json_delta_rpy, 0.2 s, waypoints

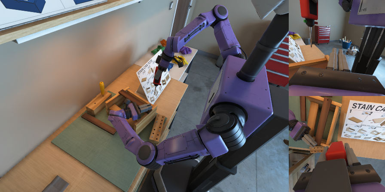R 444 -87 333, 25 7 -97, 27 -96 0, 46. L 414 50 190, -64 -76 6, -77 64 -5, 6. Base. Camera 218 633 874, 27 -66 -70, -89 -45 9

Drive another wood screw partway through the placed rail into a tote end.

{"right": {"position": {"x": -0.3, "y": 0.1, "z": 1.0}, "grip": 0.38}, "left": {"position": {"x": 0.1, "y": 0.3, "z": -0.9}, "grip": 0.00}, "base": {"forward": -0.1, "left": 0.0, "turn_left": 0.0}}
